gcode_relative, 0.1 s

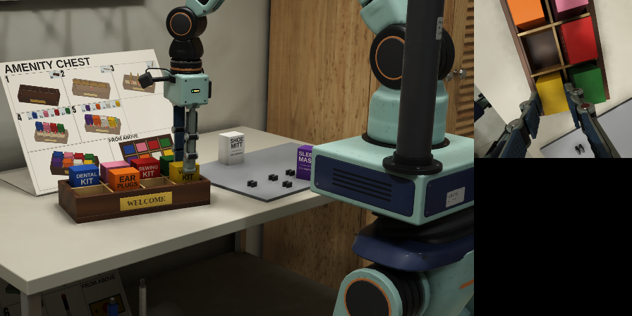R 479 127 953, 1 1 -100, 97 -26 0, 36. Base. Camera -745 1118 1389, 71 -66 -26, -68 -74 2

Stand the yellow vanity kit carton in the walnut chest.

G91 G1 X0.0 Y0.0 Z0.0 A0.0 B0.0 C0.0 S46.6
